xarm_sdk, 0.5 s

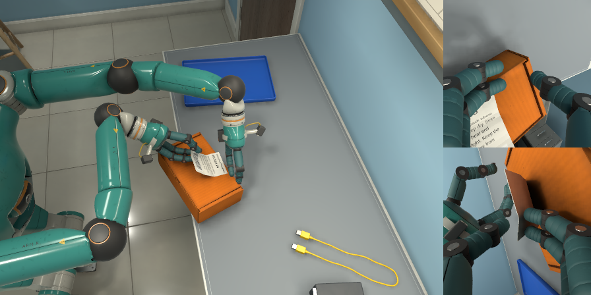R 599 95 129, 85 -12 -51, -51 9 -86, 16, tips 0 -17 146, 12 16 147, -12 16 146. L 717 44 92, 7 -55 -83, 12 -82 55, 28, tips 0 24 145, 12 -23 146, -12 -20 146. Base. Camera 644 -471 991, 3 56 -83, 100 -4 1
right.set_servo_cartesian([598.8, 95.2, 128.6, -121.0, 0.7, -98.5])
right.set_gripper_position(108)
right.move_thumb(0.0, -17.3, 145.8)
right.move_index(11.5, 15.6, 146.5)
right.move_middle(-11.5, 16.1, 146.4)
left.set_servo_cartesian([716.9, 44.0, 91.8, 146.3, 0.5, 7.9])
left.set_gripper_position(190)
left.move_thumb(0.0, 23.8, 145.2)
left.move_index(11.5, -23.2, 146.5)
left.move_middle(-11.5, -19.9, 145.8)
base.move(0.0, 0.0, 0.0)

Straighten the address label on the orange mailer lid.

right.set_servo_cartesian([557.7, 69.3, 123.9, -122.8, 0.7, -94.3])
right.set_gripper_position(112)
right.move_thumb(0.0, -17.2, 145.8)
right.move_index(11.5, 16.4, 146.6)
right.move_middle(-11.5, 16.5, 146.8)
left.set_servo_cartesian([718.5, 46.3, 81.9, 146.5, 0.4, 7.8])
left.set_gripper_position(293)
left.move_thumb(0.0, 23.6, 145.1)
left.move_index(11.5, -23.6, 146.8)
left.move_middle(-11.5, -49.5, 149.8)
base.move(0.1, 0.1, 0.0)
